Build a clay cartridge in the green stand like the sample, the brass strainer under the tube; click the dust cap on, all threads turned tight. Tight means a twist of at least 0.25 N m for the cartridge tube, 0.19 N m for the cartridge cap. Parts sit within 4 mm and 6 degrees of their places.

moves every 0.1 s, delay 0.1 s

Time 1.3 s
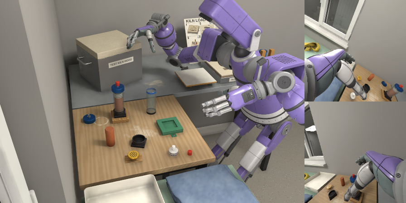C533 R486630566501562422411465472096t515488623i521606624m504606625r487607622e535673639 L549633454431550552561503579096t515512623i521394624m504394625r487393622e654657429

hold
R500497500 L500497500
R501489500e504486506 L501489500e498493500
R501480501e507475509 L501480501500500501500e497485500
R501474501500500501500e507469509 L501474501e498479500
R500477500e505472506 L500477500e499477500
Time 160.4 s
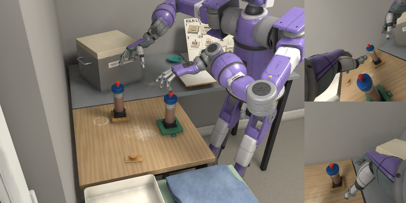C533 R473651561487586452404500527096t515491624i524603625m507602625r490540566e530597647 L519653513467594503593532519035t570415588i523364604m503366618r482389619e587627447

Lt491490493i501500501m501494495
Lt498506505i495523519m500522513r502506504
Lt495521513i491555529m500570515r503546517
Lt485535512i493574522m501595480r506587496
Lt472543502i498563505m502573454r507583459
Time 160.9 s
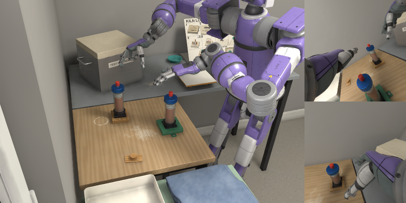C533 R473651561487586452404500527096t515491624i524603625m507602625r490540566e530597647 L519653513467594503593532519000t554411585i518401626m504405625r484394619e587627447

Lt473537494i500535497m502530457r504546452
Lt480524493r502511471
Lt490511496m500501493
Lt497503499r500500494
L500504500t498502499i500503499r500499495
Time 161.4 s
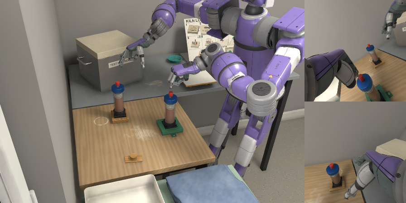C533 R473651561487586452404500527096t515491624i524603625m507602625r490540566e530597647 L519653513466594503593532519000t522454581i517449625m506456575r490461570e587627447

L500510500
L501513499
L501512499
L501509500
L501509501i500501500
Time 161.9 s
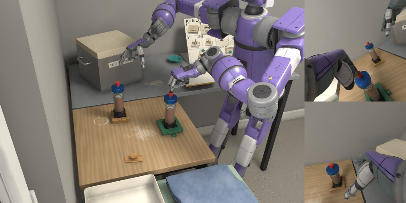C533 R473651561487586452404500527096t515491624i524603625m507602625r490540566e530597647 L519657513466594502592533519000t521456580i517452625m506457574r490460566e589630447

L502512501i500502500
L502514501i500502499e503503500
L502515501e502502500
Le502504500
L500515500i501503499
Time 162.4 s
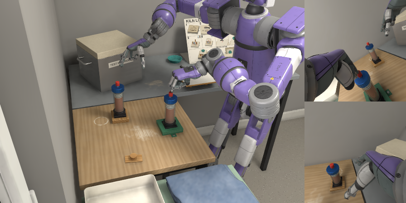C533 R474651561487586452404500527096t515491624i524603625m507602625r490540566e530597647 L520658513464593503592535519000t521456580i517449625m506457574r490460566e590630447

hold
Li501504499
L500513500i501505499
L500508500
L499501500i501507498
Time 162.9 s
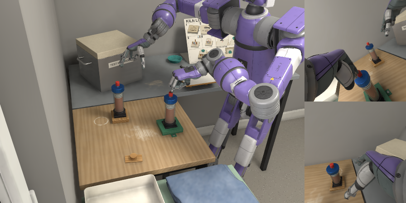C533 R474651561487587452404500527096t515491624i524603625m507602625r490540566e530597647 L521658513465593503592534519000t521456580i517449626m506457574r490460566e589630447

L499494500
L500487497i501507497
L501481490i500501500
L503480477e514481482
L504480463i499496501
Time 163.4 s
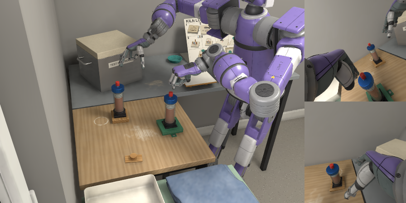C533 R473650561487586451404500527096t515491624i524603625m507602625r490540566e530597647 L521651509466594502593533519000t521456580i518456623m506457574r490460566e591626444

L504482454i500498501
L505486453
L505489460
L503493471i499498501
L501496482e517491492
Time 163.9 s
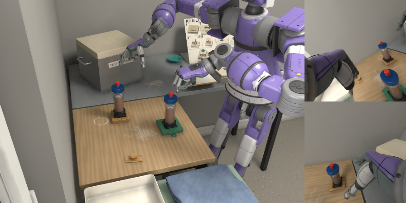C533 R473650561487586451404500527096t515491624i524603625m507602625r490540566e530597647 L523644488466594503593533519000t521456580i518453624m506457574r490460566e609618432

L500499492
hold
L500501500
hold
Lt500500502i499496501m500500501
Lt499501517i498482504m500499511r500501505
Lt497518538i499463505m499491532r499499525
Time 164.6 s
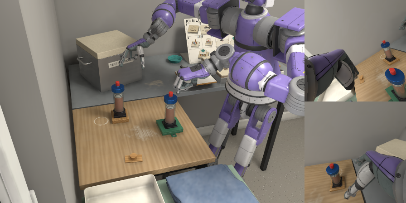C533 R473651561487586452404500527096t515491624i524603625m507602625r490540566e530597647 L523644486466594502593532519000t521456585i517449625m506457578r490460567e611616432

Lt495546540i503450500m498463546r498473550
Lt496550524i504460497m498441536r497446548
Lt498535505i504475495m499449516r498438525
Lt499517498r500465505
Lm500491499r500484498
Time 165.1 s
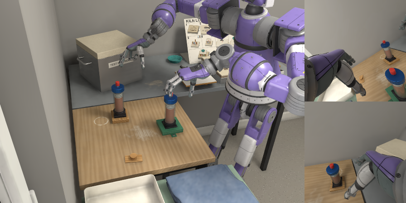C533 R473651561487586452404500527096t515491624i524603625m507602625r490540566e530597647 L523644486466594502593532519096t515509624i520398625m504396626r487400623e611616432

Lr500493499
hold
hold
hold
hold
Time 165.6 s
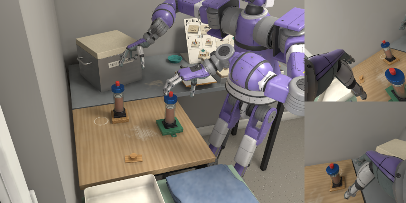C533 R473651561487586452404500527096t515491624i524603625m507602625r490540566e530597647 L523644486466594502593532519096t515512623i520397625m503394625r487393622e611616432

hold
hold
hold
hold
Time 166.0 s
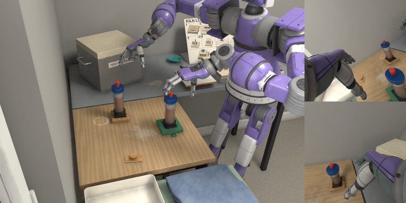C533 R473651561487586452404500527096t515491624i524603625m507602625r490540566e530597647 L523644486466594502593532519096t515512623i520397625m503394625r487393622e611616432

hold
hold
hold
hold
hold
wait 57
done
